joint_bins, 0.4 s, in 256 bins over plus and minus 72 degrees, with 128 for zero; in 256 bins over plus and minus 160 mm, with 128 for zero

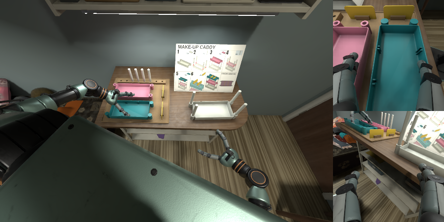R joints -24 12 108 81 -57 -9, 387 -99 36, 46 82 -35, 89 -40 23, 126, tips 0 -75 146, 12 74 147, -12 74 147. L joints -24 67 87 121 -55 -8, 402 425 44, 33 -64 -69, -91 -41 -6, 126, tips 0 75 146, 12 -74 147, -12 -75 146. Torso joints 711. Base. Camera 113 31 677, 47 22 -86, 43 -90 0

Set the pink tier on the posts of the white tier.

128 128 128 128 128 128 255 128 128 128 128 128 128 128 128 128 130 138 129 136 126 132 255 128 128 128 128 128 128 128 129 128 128 128 128 128
